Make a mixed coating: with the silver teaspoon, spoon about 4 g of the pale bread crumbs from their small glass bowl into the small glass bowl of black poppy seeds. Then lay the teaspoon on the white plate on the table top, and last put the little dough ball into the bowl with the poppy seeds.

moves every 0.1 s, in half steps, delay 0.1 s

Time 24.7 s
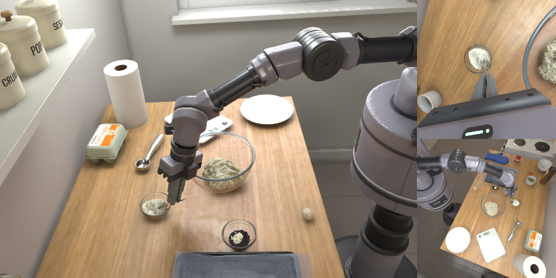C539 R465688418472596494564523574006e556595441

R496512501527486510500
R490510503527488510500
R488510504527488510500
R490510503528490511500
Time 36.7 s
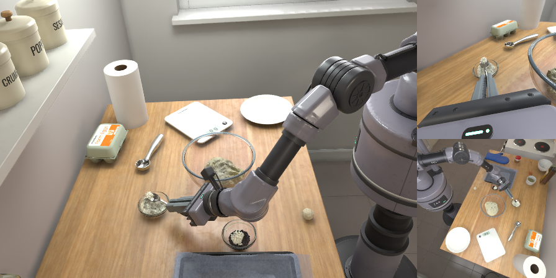C539 R463689416424550542548500587006e565601419

R540488487499490498500
R553488484498488497500
R562490479499486496500
R568492477499484496500
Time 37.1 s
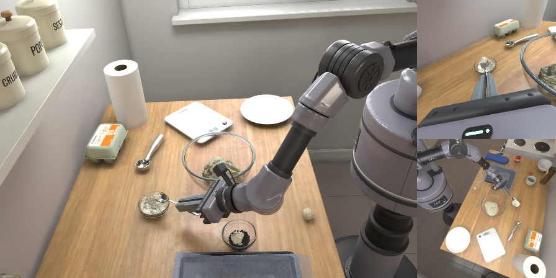C539 R473686413422551535541501591006e569588417

R572492476499482496500
R574494475499480496500
R574496475498480494500
R573498478498480494500
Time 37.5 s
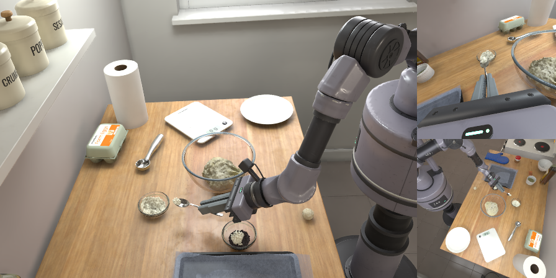C539 R488685408419554523527501596006e575577415

R573498478501480494500
R574500475501478494500
R574500475499478496500
R575502477499478496500
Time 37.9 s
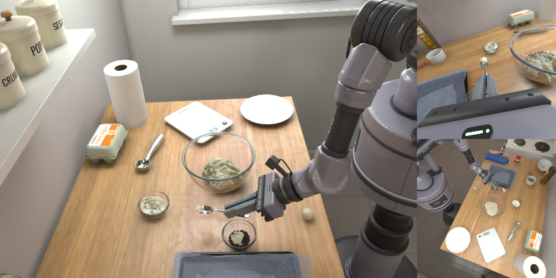C539 R505684403418557509511500599006e581569413

R575506477501476494500
R568508477501478494500
R559510479501480494500
R541506485499490488500
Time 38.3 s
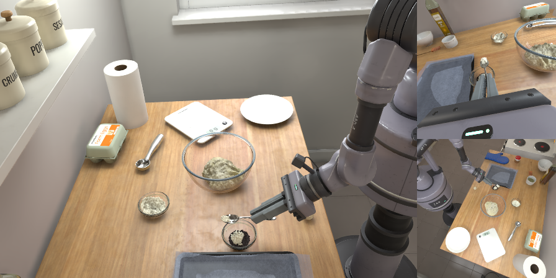C539 R520685399420560496495500600006e586566411

R523502488500500480500
R508496491503508473500
R501490492502512469500
R501488492500512470500
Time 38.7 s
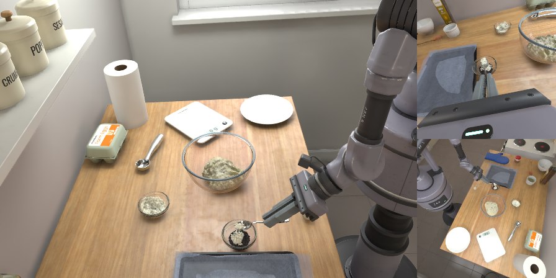C539 R525685396430571498496500600006e589559414

R501488492498510474500
R498492494499510478500
R496494495500510480500
R496494495500508483500
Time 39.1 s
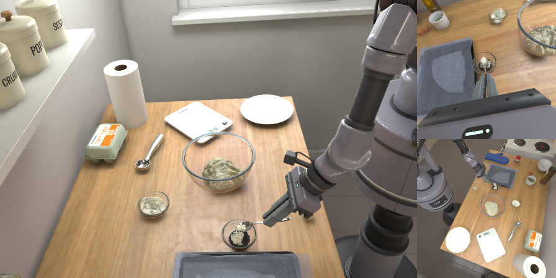C539 R525683395444583503504500600006e589555418

R498492497498508484500
R498494497498508484500
R498494497498506484500
R498496497498506484500
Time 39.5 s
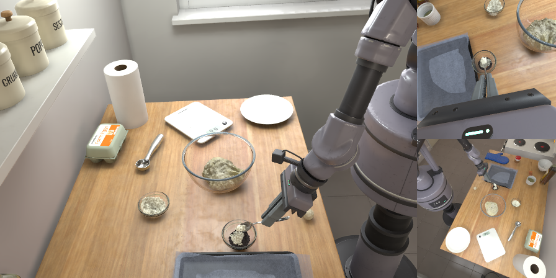C539 R524682394455589505510500599006e588555420

R496494498497508482500
R494494499497508480500
R493494498497508480500
R492494496497510475500
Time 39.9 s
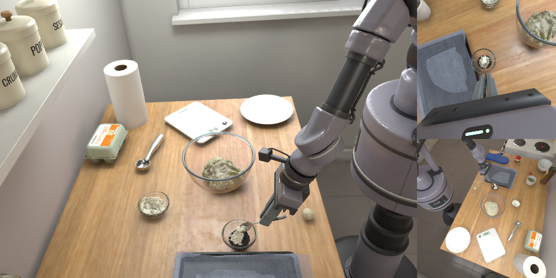C539 R523680393467594505516500599006e585556422

R492492496494512472500
R490492497492514469500
R487490500491514467500
R484492499491514467500
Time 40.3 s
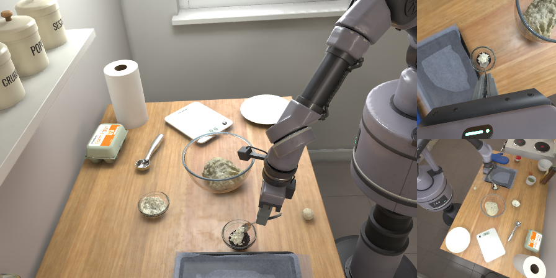C539 R521678393489599503525500597006e579561425

R483492500489516468500
R484492502488516467500
R484492505486514468500
R480494507487514470500
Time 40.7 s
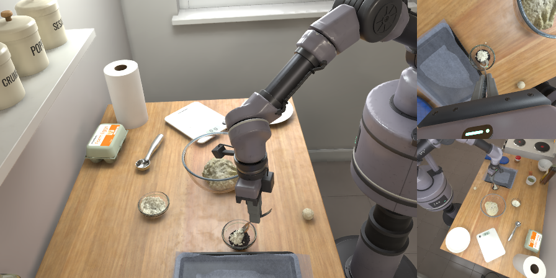C539 R517676392513599495536500593006e569572429

R482496506489514471500
R485498506489512476500
R489500506491510484500
R495502504494506492500
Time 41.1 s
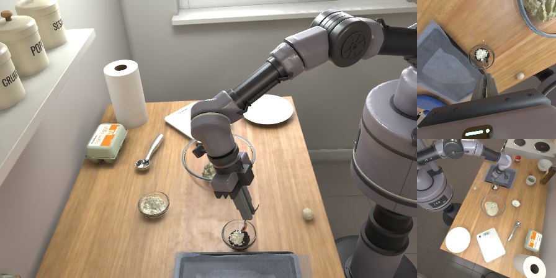C539 R513675394531594485545500589006e561586433

hold
R500500500
hold
R502498503
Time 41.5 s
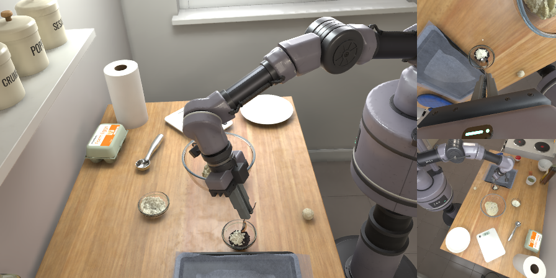C539 R513675394533593482546500589006e561587433

R507490512504502502500
R512480526508506501500
R522478551515512504500
R532482573522518506500
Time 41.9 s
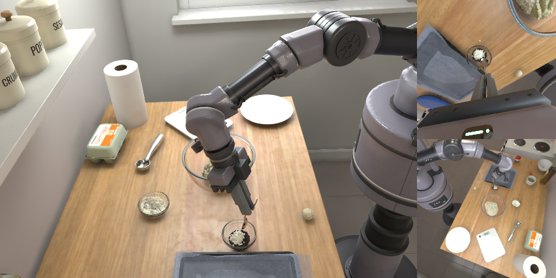C539 R515672398531594485549497587006e564577435

R537488587526522508500
R538492591529524509500
R537498594530524507500
R536500595530524507500
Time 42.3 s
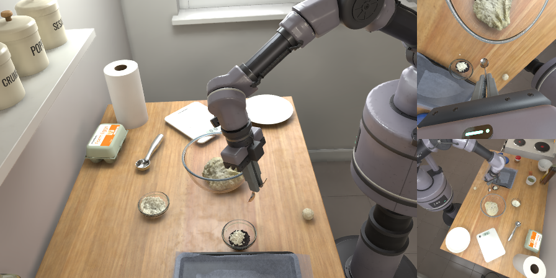C539 R522670417523597497564487575006e571560441

R531504596530524507500
R531506596530524507500
R530506597529524509500
R528506599529524509500
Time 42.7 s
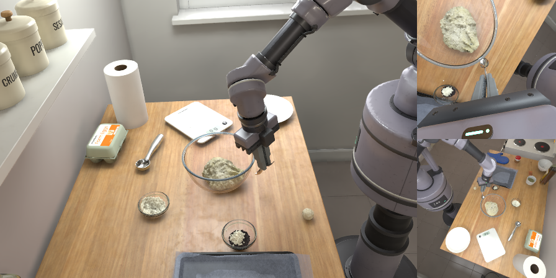C539 R529671437518597514578477558006e576553446

R525508598530524507500
R523512598530524507500
R523512598532524509500
R521512599530524510500
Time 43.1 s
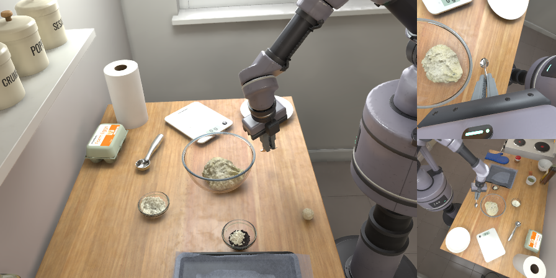C539 R535674461516593532590473535006e577551450

R518514599529524509500
R517516600529524509500
R515516601532524509500
R514516599532524509500
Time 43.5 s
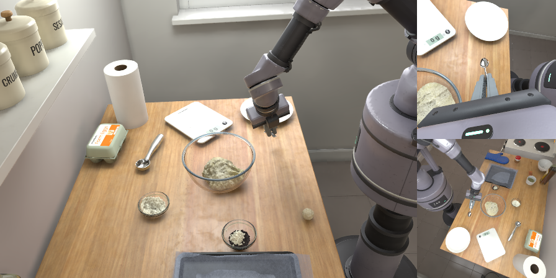C539 R539677480516588545595474515006e573553456

R511518599530522510500
R509520600530522510500
R508522601529524509500
R507524600529524509500
